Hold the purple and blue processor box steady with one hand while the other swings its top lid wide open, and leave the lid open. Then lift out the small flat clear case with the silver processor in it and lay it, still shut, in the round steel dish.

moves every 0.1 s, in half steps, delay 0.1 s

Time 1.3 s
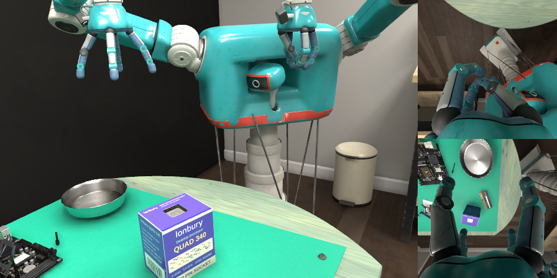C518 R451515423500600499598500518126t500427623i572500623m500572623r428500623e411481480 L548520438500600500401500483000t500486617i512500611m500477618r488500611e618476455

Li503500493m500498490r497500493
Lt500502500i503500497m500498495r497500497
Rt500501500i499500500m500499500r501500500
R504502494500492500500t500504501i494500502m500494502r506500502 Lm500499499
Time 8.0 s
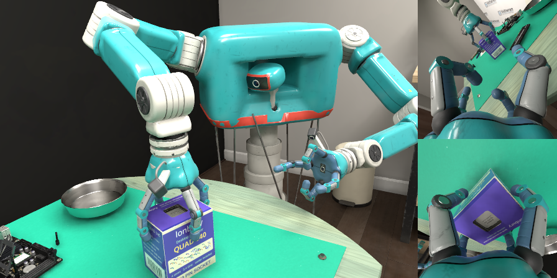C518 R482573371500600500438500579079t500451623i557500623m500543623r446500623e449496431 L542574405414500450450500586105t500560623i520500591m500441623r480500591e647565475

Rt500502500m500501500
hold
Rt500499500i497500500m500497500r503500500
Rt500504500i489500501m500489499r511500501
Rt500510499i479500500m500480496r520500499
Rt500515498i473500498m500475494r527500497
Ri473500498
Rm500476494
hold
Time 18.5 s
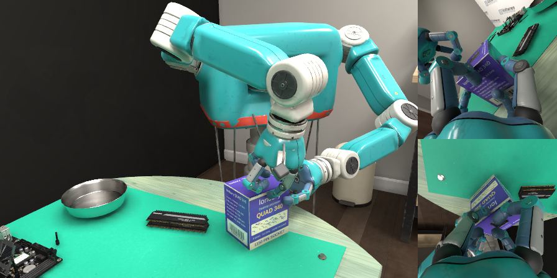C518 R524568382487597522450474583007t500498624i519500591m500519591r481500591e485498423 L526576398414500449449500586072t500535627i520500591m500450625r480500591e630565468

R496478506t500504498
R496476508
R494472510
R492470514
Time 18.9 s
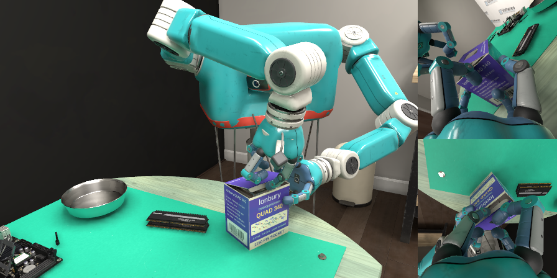C518 R523563382487597522450475583006t500499624i519500591m500519591r481500591e483495424 L526576398414500449449500586072t500535627i520500591m500450625r480500591e630565468

R488466518
R484464526t500504498
R480464536
R475470546
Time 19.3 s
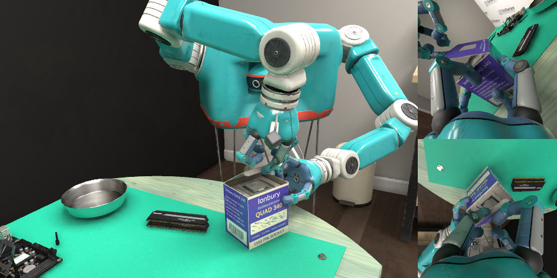C518 R521556385487597521450475583006t500499624i519500591m500519591r481500591e479490425 L526576399414500449449500586072t500535627i520500591m500450625r480500591e630565468

R469478554
R467490560t500501500
R465504560
R469506554t500497502
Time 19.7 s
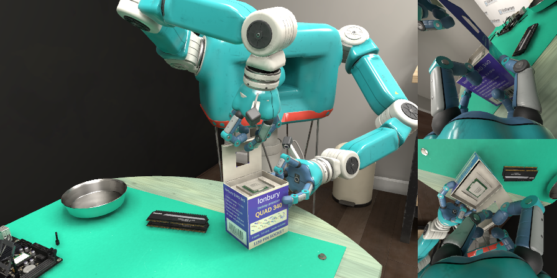C518 R515551396487597522450475583002t500504621i519500591m500519591r481500591e467483429 L526576398414500449449500586072t500536627i520500591m500451625r480500591e630565468

R469516554
R473526546t500497501e468494512
R478532538
R486532528
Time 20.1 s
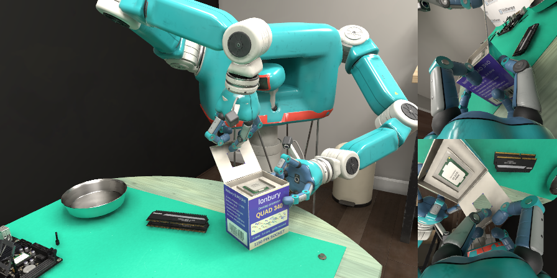C518 R508555407487597522450475583005t500501623i519500591m500519591r481500591e457480432 L526576398414500449449500586072t500535627i520500591m500450625r480500591e630565468

R488528518
R496508508
R502488498
R508472492
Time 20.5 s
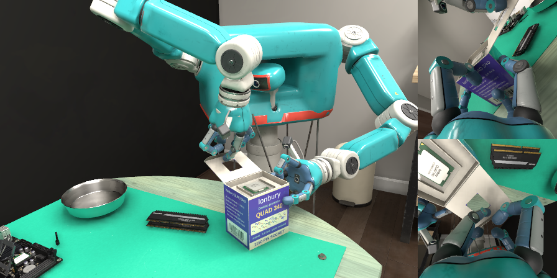C518 R506561411487597522450474583006t500500623i519500591m500519591r481500591e455482433 L526576398414500449449500586072t500535627i520500591m500450625r480500591e630565468

R508468490
R506478494
R502492498
hold
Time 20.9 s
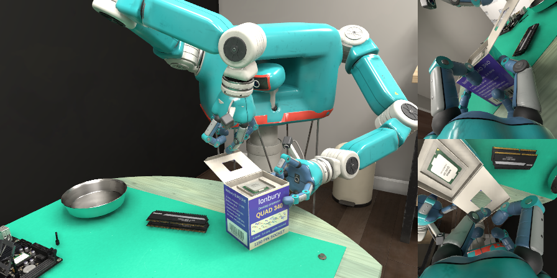C518 R507556409487597522450475583006t500500623i519500591m500519591r481500591e456480433 L526576398414500449449500586072t500535627i520500591m500450625r480500591e630565468

hold
Rt500503497m500493502r507500502
Rt500492501
Rt500485503m500500505r500500505
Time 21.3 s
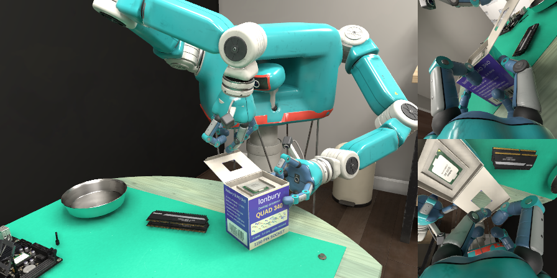C518 R507556408487597522450475583002t500501622i519500591m500516592r484500593e456480433 L526576398414500449449500586072t500535627i520500591m500450625r480500591e630565468

Rt500485503m500503506r496500506
Rt500481504m500505507r495500507
Rt500461506m500503506r496500506
Rt500462504m500503506r497500505
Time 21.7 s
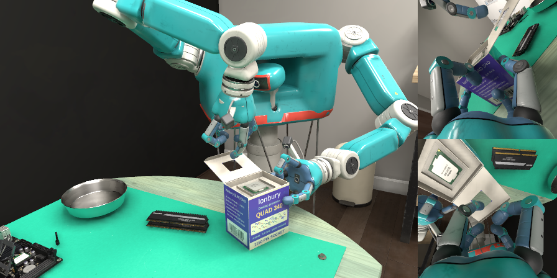C518 R507556408487597522450474583025t500479627i519500591m500518599r482500600e456480433 L526576398414500449449500586072t500535627i520500591m500450625r480500591e630565468

Rt500463497m500503505r497500505
Rt500472493m500503505r497500505
Rt500474490m500503505r497500505
Rt500476488m500503505r497500505
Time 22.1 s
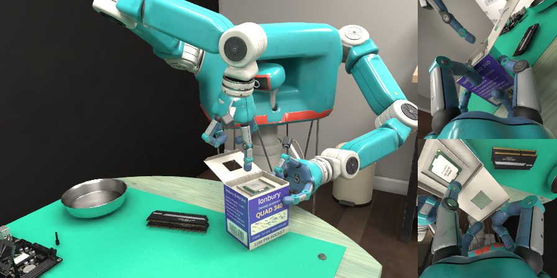C518 R507556408487597522450474583075t500433626i519500591m500521606r478500606e456480433 L526576398414500449449500586072t500535627i520500591m500450625r480500591e630565468

Rt500484490m500503505r497500505
Rm500504505r496500505 Lt500504499m500492500
Rt500495497m500504505r496500504 Lt500521499m500490499
Rt500496498m500504504r496500504 Lt500521499m500488498
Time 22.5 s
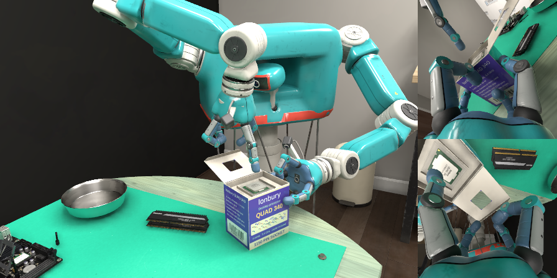C518 R507556408487597522450474583099t500413615i519500591m500526612r474500612e456480433 L526576398414500449449500586077t500537626i520500591m500447625r480500591e630565468

Rm500505504r496500504 Lt500521498m500490499
Rm500505504r495500504 Lt500518496
Rm500505504r495500504 Lt500513497m500495500
Rm500505504r495500504 Lt500508498m500498500
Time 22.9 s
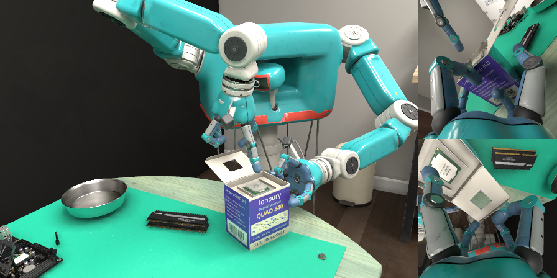C518 R507556408487597522450474583108t500410613i519500591m500532617r468500617e456480433 L526576398414500449449500586116t500565624i520500591m500435624r480500591e630565468

Rm500505503r495500503 Lt500503500
Rm500505503r495500503
Rm500506503r494500503
Lt500499500
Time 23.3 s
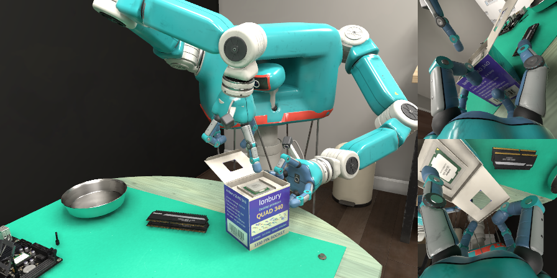C518 R507556408487597522450474583115t500410613i519500591m500538622r462500622e456480433 L526576398414500449449500586123t500570623i520500591m500434624r480500591e630565468

hold
hold
R500498494498508500500 L510496508
R504500484492518500500 L524496518
R508502472486532500500 L546492529
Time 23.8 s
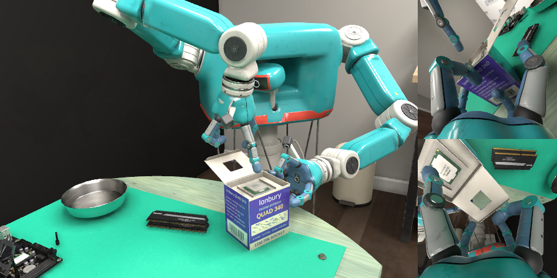C518 R507556408487597522452475584118t500410613i519500591m500541623r458500623e456480433 L527576399414500449449500586122t500569623i520500591m500434624r480500591e631566469

R509504460482546500500 L567486541
R511506452480556500500 L585476551
R513506448478560498500 L595466557
R511506450480556496500 L577468547
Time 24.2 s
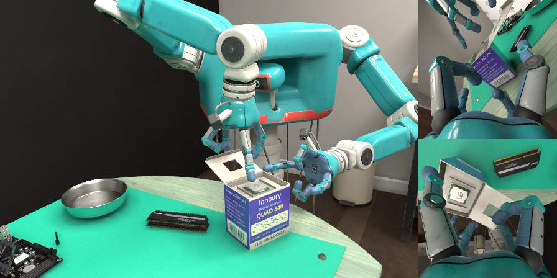C518 R510557399493599513481486597118t500410613i519500591m500541623r458500623e458480432 L540574407414500448448500586122t500569623i520500591m500434624r480500591e645568477

R509506454482552494500 L552474533
R508504466488538494500e510498498 L522486518
R506502480492524496500 L506494506
R502498492496512498500
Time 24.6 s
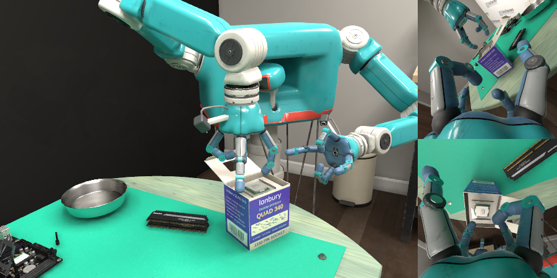C518 R512559389499600502518498598118t500410613i519500591m500541623r458500623e460481431 L553569414414500448448500586122t500569623i520500591m500434624r480500591e658566484

R500498498498504500500
hold
R500496502
R498498502
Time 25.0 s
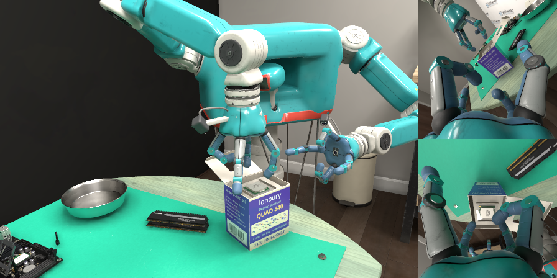C518 R513560387500600500524500597118t500410613i519500591m500541623r458500623e461480431 L553569414414500449449500586122t500569623i520500591m500434624r480500591e658566484

R494510498500498500500
R492524496500496500500
R494528496500496500500
R496524500
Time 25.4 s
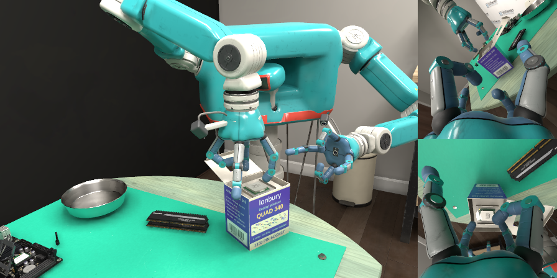C518 R512562387500600500522500598118t500410613i519500591m500541623r458500623e460482431 L553569414414500449449500586122t500569623i520500591m500434624r480500591e658566484

R498516502
R500508502
R500504502
R500504502
